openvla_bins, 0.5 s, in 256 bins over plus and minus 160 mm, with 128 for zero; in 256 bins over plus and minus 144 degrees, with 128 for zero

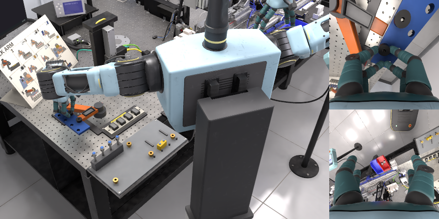R 399 -305 1365, 0 75 66, -95 20 -22, 112, tips 19 -66 131, 19 66 131, -19 66 131, -19 -66 131. L -418 8 1594, 0 75 66, -26 64 -72, 18, tips 19 17 131, 19 -17 131, -19 -6 127, -19 7 127. Base. Camera 1180, 0 -75 -67

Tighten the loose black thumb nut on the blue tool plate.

128 128 128 128 128 128 255 128 128 128 128 128 128 128 128 128 128 128 128 139 122 135 128 167 162 6 128 128 128 128 128 128 128 128 128 128 128 128 128 128 128
